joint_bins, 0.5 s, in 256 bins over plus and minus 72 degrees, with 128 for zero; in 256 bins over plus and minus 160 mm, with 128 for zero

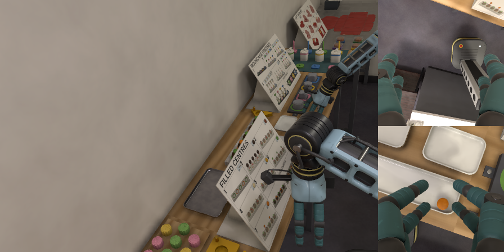R joints 63 113 -104 126 -124 25 -62, 338 -449 921, 50 2 -87, 5 -100 0, 32, tips 19 -24 131, 19 24 131, -19 24 131, -19 -24 131. L joints 152 75 -128 106 110 -108 119, 394 380 1225, 0 0 -100, 0 -100 0, 112, tips 19 66 131, 19 -66 131, -19 -66 131, -19 66 131. Torso joints 784. Base. Camera 427 865 1823, 30 -77 -56, -95 -23 -19

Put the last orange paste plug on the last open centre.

127 127 127 127 127 125 127 74 128 128 128 128 128 128 128 128 128 128 128 128 128 128 128 128 128 128 128 255 128 128 128 128 128 128 128 128 128 128 128 128 128 128 128 128
